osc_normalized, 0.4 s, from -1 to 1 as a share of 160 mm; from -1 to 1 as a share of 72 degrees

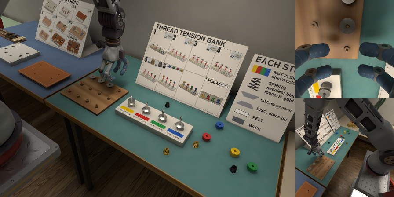R 698 87 85, -1 0 -100, 100 1 -1, 39, tips 18 -27 131, 18 28 131, -18 27 131, -18 -27 131. Base. Camera 120 -429 575, 68 40 -62, 55 -84 6

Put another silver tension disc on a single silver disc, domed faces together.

[0.030, 0.078, -0.160, 0.000, 0.000, 0.000, 0.38, 0.000, 0.000, 0.000, 0.000, 0.000, 0.000, 0.000, 0.000, 0.000, 0.000, 0.000, 0.000, 0.000, 0.000, 0.000]
